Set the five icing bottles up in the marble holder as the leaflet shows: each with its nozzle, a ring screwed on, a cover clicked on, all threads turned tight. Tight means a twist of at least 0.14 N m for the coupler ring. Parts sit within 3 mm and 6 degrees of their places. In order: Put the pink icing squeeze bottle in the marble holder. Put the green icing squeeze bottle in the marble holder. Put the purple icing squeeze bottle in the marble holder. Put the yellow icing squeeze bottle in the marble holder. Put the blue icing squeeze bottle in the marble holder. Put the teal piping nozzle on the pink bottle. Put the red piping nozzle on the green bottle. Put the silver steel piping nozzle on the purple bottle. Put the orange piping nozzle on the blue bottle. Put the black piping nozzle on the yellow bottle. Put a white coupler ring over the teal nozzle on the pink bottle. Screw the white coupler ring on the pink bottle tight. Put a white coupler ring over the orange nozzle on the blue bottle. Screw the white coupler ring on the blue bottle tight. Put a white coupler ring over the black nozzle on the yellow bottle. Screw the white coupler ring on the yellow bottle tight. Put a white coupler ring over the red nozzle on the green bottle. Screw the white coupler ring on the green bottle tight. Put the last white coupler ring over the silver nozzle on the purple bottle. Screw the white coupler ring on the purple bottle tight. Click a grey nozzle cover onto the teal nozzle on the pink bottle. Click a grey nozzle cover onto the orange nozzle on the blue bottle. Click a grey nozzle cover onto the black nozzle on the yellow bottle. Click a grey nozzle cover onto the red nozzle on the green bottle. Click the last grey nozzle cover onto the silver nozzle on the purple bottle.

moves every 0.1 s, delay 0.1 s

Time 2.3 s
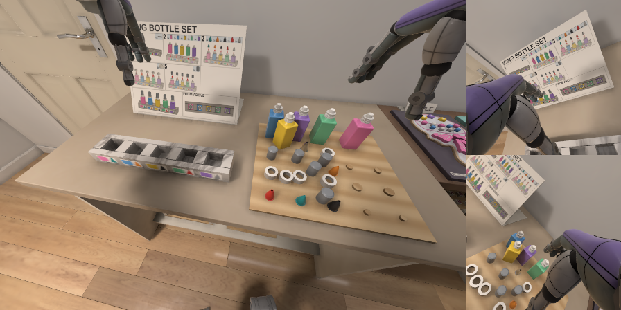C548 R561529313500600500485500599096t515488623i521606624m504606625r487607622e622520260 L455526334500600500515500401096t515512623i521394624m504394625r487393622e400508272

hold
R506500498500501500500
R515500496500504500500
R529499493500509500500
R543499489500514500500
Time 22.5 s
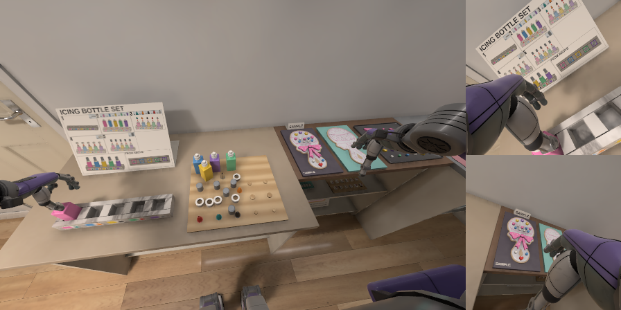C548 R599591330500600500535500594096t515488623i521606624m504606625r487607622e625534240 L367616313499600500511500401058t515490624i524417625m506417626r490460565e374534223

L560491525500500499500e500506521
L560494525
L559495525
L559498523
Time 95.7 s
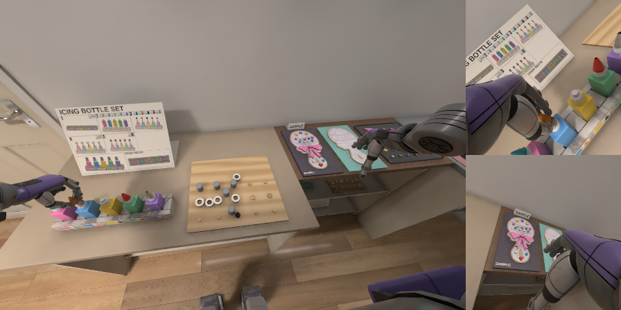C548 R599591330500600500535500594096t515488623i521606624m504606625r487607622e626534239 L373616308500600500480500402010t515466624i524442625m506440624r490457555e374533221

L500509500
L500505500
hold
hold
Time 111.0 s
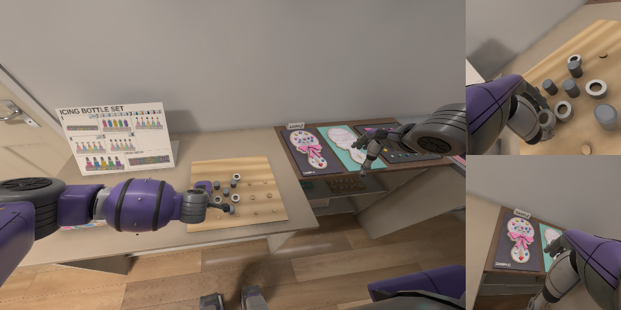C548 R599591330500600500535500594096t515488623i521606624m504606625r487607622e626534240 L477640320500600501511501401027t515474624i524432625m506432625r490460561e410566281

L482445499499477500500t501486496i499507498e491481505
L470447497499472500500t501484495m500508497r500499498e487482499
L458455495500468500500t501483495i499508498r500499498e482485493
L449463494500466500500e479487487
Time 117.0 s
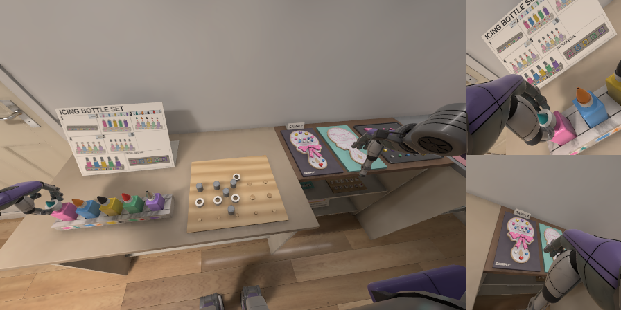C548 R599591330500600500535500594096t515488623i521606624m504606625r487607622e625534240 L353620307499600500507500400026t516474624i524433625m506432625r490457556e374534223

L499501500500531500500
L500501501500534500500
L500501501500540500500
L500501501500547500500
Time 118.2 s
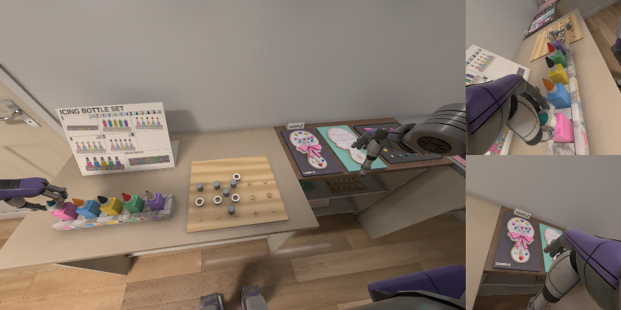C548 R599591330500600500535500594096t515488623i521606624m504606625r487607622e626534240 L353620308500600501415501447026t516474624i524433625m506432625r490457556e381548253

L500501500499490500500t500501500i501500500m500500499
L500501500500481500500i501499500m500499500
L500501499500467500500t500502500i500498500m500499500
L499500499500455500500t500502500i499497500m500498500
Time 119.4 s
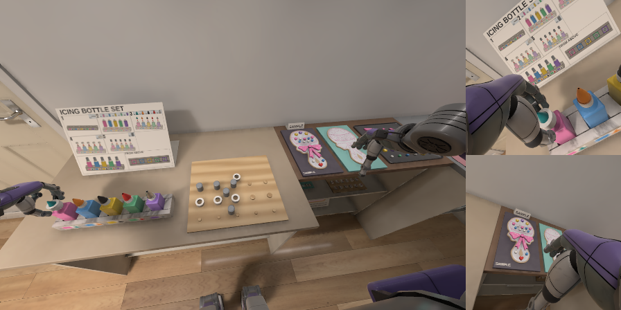C548 R599591330500600500535500594096t515488623i521606624m504606625r487607622e626534240 L353621307500600499518499402038t515480624i524427625m506427625r490460563e374534223

L500500500500475500500
L500500500500473500500
L499500500501472501500
L499500501501469500500
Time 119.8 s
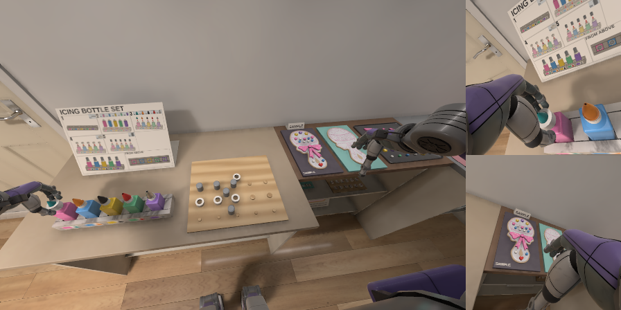C548 R599591330500600500535500594096t515488623i521606624m504606625r487607622e626534240 L354621307501600499551499414039t515480624i524426625m506427625r490460566e374534222

L500500501500459500500
L500500501500450500500
L500500500500445501500
L500500500499444501500e505515539
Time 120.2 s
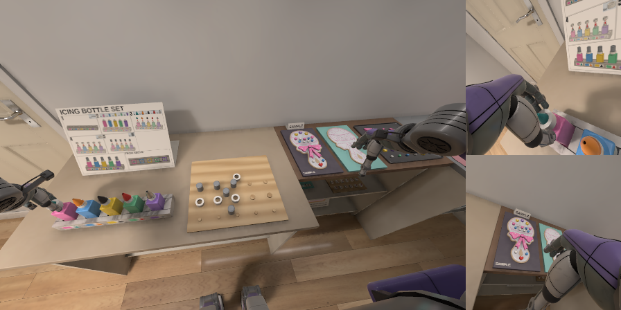C548 R599591330500600500535500594096t515488623i521606624m504606625r487607622e626534240 L353621307500600501591500459039t515480624i524426625m506427625r490460566e374537228

L500500500499445500500
L501500501499447500500
L501501500499454500500
L502501499499464500500
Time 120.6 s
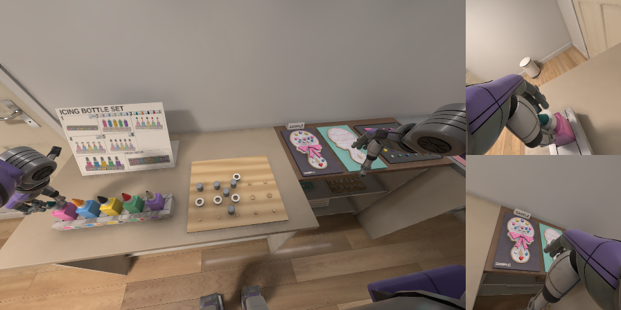C548 R599591330500600500535500594096t515488623i521606624m504606625r487607622e626534240 L353620307500600501594500534039t515480624i524426625m506427625r490460566e377543243

L501500499499480500500
hold
hold
hold
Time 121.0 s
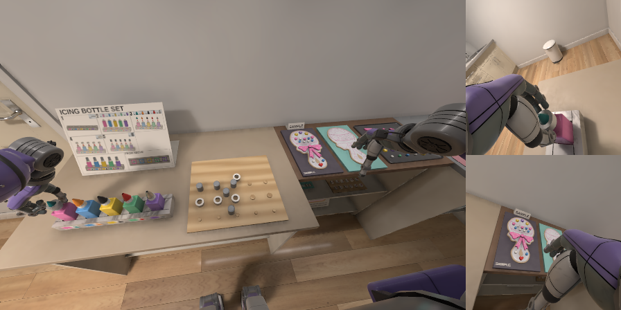C548 R599591330500600500535500594096t515488623i521606624m504606625r487607622e626534240 L353620307499600500583500556039t515480624i524426625m506427625r490460566e380547251

Lt500495500i500504500m500504500
hold
Li500504500m500504500
Lt500501500i500504500m500504500
Li500504500m500504500
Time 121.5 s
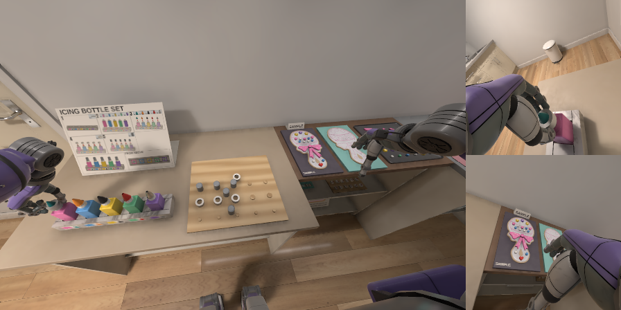C548 R599591330500600500535500594096t515488623i521606624m504606625r487607622e626534240 L354620307499600500583500556031t515476624i524430625m506430625r490460566e380547251

Li500504500m500504500
Li499504500m500499500
Lt500499500i499499500m500499500
Lt500493499i499501500m500502499
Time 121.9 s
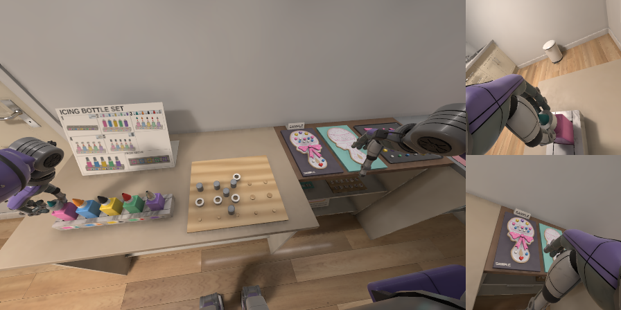C548 R599591330500600500535500594096t515488623i521606624m504606625r487607622e626534240 L353620307499600500583501556030t515479624i524434625m506433625r490460566e380547251

Lt501488498i499504499m500506499r500500497
Lt500492499i500504499m500504499
Li500504499m500504499r500500497
L500501500500507499500t501491498i500505498m500505498r500500497
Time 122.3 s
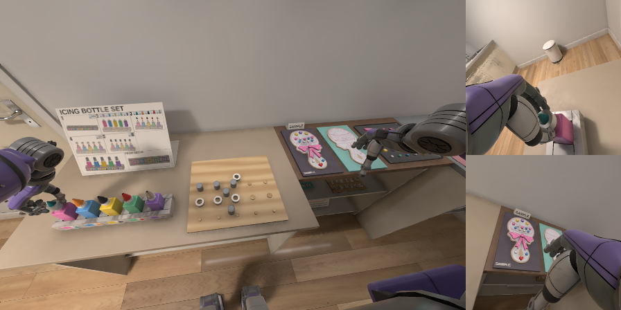C548 R599591330500600500535500594096t515488623i521606624m504606625r487607622e626534240 L354620307499600500583501556028t515476624i524433625m506433625r490460563e380547251

L500501500500517499500i499505499r500500497
L500501500500531500500t501489498i499506499m500506499
L500500500501545500500t500489498r500500497
L500500500501553500500i499507499
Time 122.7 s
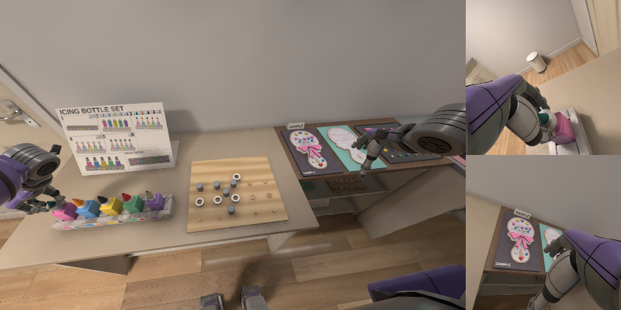C548 R599591330500600500535500594096t515488623i521606624m504606625r487607622e625534240 L353621307500600500596500527027t516476624i524433625m506434625r490460560e378545246

L500501500500554500500t500487497i499508498m500507498r500499497
L501501500500555500500t500486497
L501501500500554499500
L500501499501549499500r500499499
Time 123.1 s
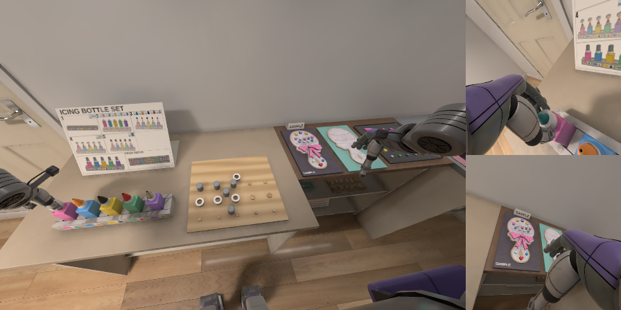C548 R599591330500600500535500594096t515488623i521606624m504606625r487607622e626534240 L354621307499600499587500451027t516476624i524434625m507435625r490459557e374538230

L500501499501540499500
L500501499500533499500
L500502499500530499500r499498499
L499502500500527499500
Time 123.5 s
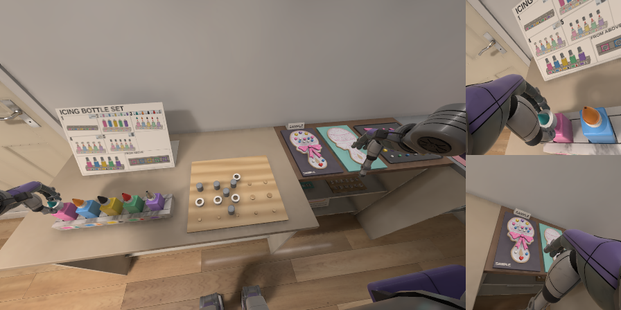C548 R599591330500600500535500594096t515488623i521606624m504606625r487607622e626534240 L354621307500600499547500412027t516476624i524434625m507435625r490458556e374534222

L499501499500525500500
L499501500500524500500
L499501500500523499500
L500502500500524499500
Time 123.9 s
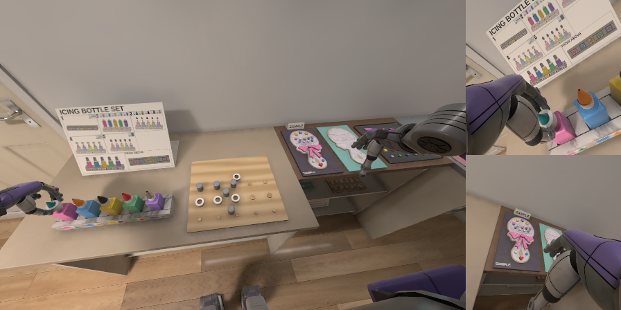C548 R599591330500600500535500594096t515488623i521606624m504606625r487607622e626534240 L353621307500600500514500401027t516476624i524434625m507435625r489456555e374534222

L500501500500528500500
L500501500500532500500
L500501500500534500500
L500501500500542500500t499485496m499506497
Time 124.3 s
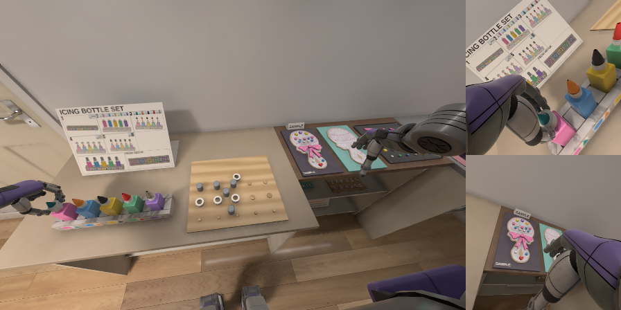C548 R599591330500600500535500594096t515488623i521606624m504606625r487607622e625534240 L353621307500600500473500404027t516476624i524434625m507435625r489456555e374537226

L500501500499549500500e509523548
L500501500499546500500
L500501500499537500500
L500501499499521500500
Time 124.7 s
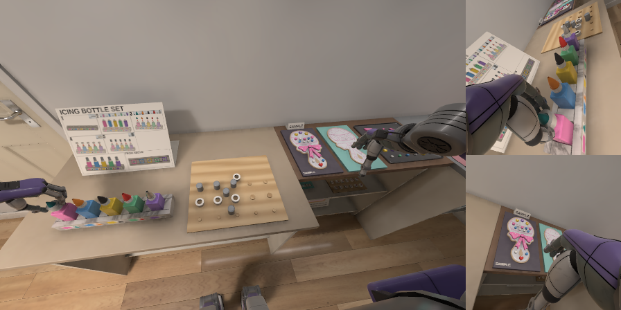C548 R599591330500600500535500594096t515488623i521606624m504606625r487607622e626534240 L354621307500600501422501437027t515476624i523434625m506434625r489456555e377546243

L500500499499508501500
Lt499489497i500507498m500506498
Lt499491498i500506499m500505499
hold
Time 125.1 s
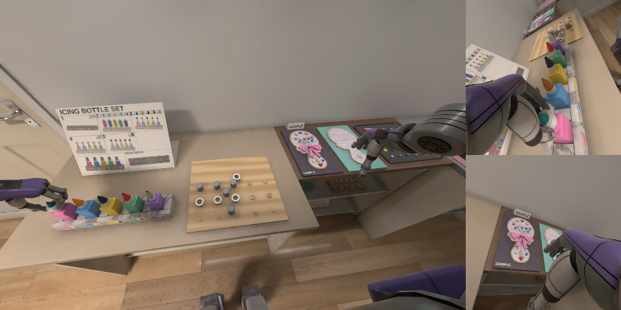C548 R599591330500600500535500594096t515488623i521606624m504606625r487607622e626534240 L354621307500600500415500447027t515476624i524434625m506434625r489456555e380548251

Li499505499
hold
L499501499
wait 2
L499501499500499500500t500491499i499505499m500504499
L499501499500497500500t500497500i500502500m500501500
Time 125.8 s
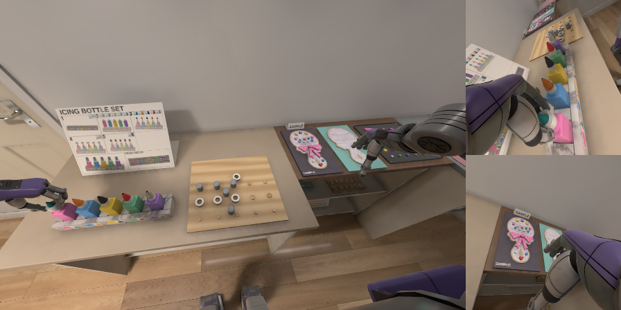C548 R599591330500600500535500594096t515488623i521606624m504606625r487607622e625534240 L353621307500600500415500447027t515476624i524434626m506434625r489456555e380549251

L499501499500490500500t500501500i500499500m500499500
L499501500500481500500t500502500i500499500m500499500
L499501500500466500500t500502500i500498500m500499500
L500500500500454500500t500503500i500498500m500498500
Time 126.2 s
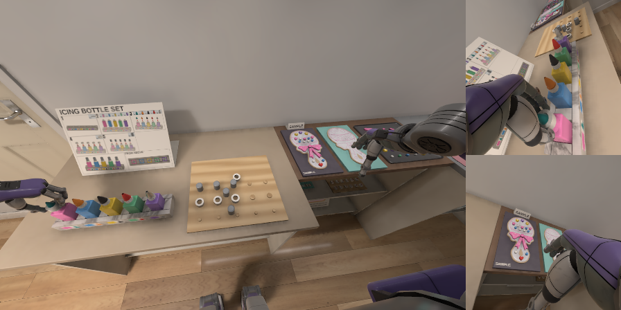C548 R599591330500600500535500594096t515488623i521606624m504606625r487607622e625534240 L353621307500600500423500436030t514478624i524432626m506432626r489456555e378547245

L501499499501453500500t500504500i500494500m500494500r500501502
L501499500501457500500t501502500i500493499m500493499r500502505
L500499500501462500500i500496500r501503506
L500499501501468500500i500499500m500498500r501502507
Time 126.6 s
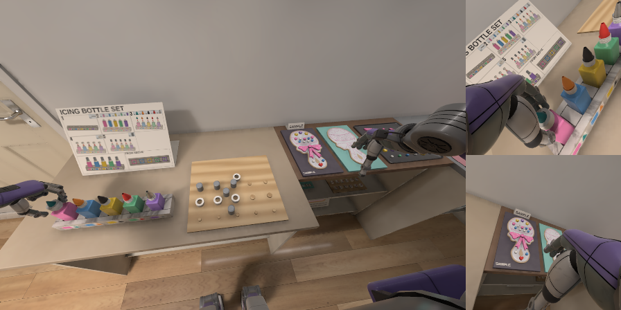C548 R599591330500600500535500594096t515488623i521606624m504606625r487607622e625534240 L353621307500600499474499403039t514481624i524427626m506427626r489458557e374538228

L501499501501474500500m500501500r500501505
L502500501501476500500r500500504
L501499501501477500500
L501500500501477499500
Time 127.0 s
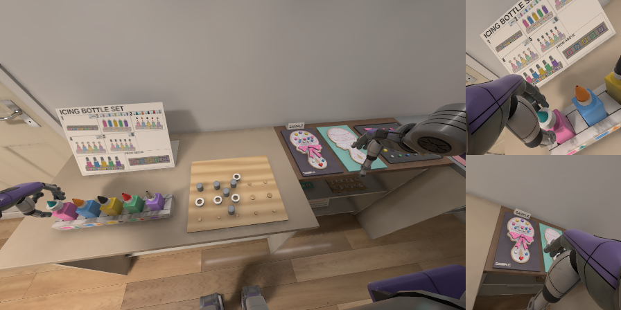C548 R599591330500600500535500594096t515488623i521606624m504606625r487607622e626534240 L353621307500600499515499401040t515481624i524426626m506426625r490460564e374535223

L500500500500474499500r500500501
L499500500500473500500
L499500501500472501500
L500500501500469501500
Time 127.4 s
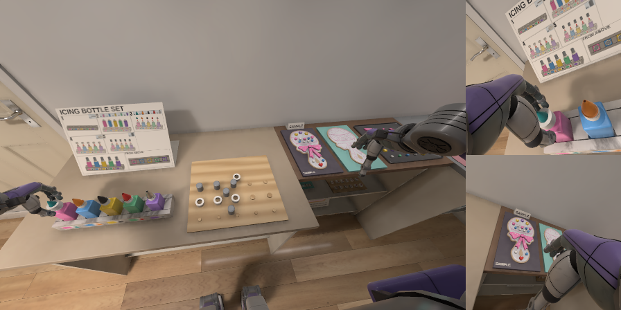C548 R599591330500600500535500594096t515488623i521606624m504606625r487607622e626534240 L354621307501600500549499413040t515481624i524426626m506426625r490460566e374534222

L500500501500459500500
L499500501500449500500e501512525
L500500501500445500500
L500499501500444501500
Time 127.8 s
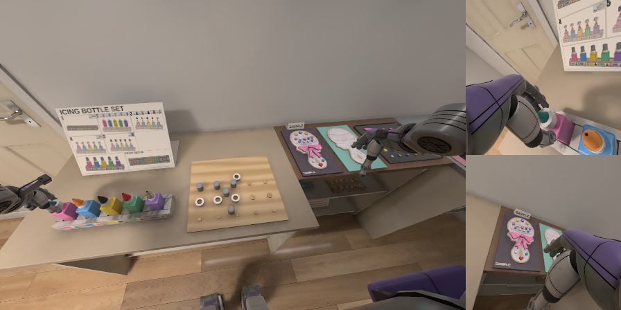C548 R599591330500600500535500594096t515488623i521606624m504606625r487607622e626534240 L353621307501600500588499452040t515481624i524426626m506426625r490460566e374538228

L500501499499444500500
L501501500499446500500
L501500500499454500500e512513538
L501500500499467500500
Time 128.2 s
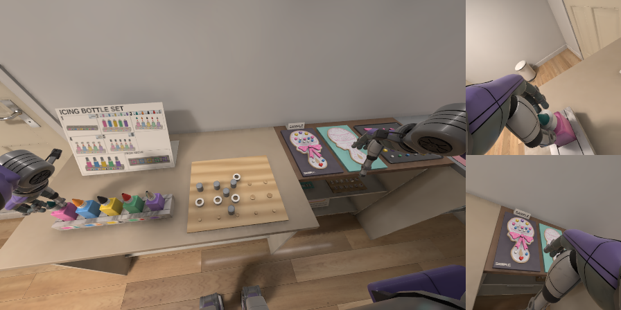C548 R599591330500600500535500594096t515488623i521606624m504606625r487607622e626534240 L353621307500600501596500528040t515481624i524426626m506426625r490460566e377545243

L501500500499482500500
hold
hold
hold
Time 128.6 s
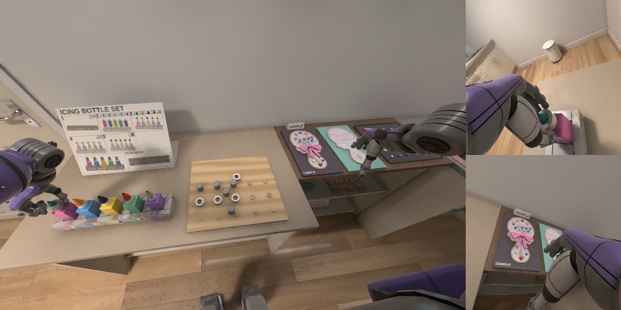C548 R599591330500600500535500594096t515488623i521606624m504606625r487607622e626534240 L353621307500600500583500556040t515481624i524426626m506426625r490460566e380547251

Lt500496500i500505500m500503500
Lt500495500i500506500m500505500
Lt500495500i500506500
Lt500495500i500506500m500504500
